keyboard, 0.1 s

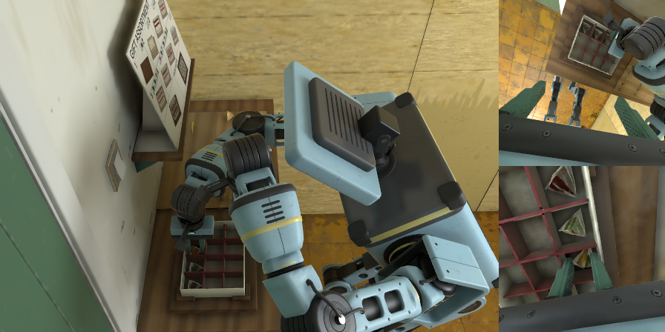R -167 1093 734, -2 100 -1, -100 -2 -1, 27. L -24 779 610, -5 99 16, -18 -16 97, 110. Camera 1150, -1 72 69, 100 1 0

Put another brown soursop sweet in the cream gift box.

R> d1 w1 x5
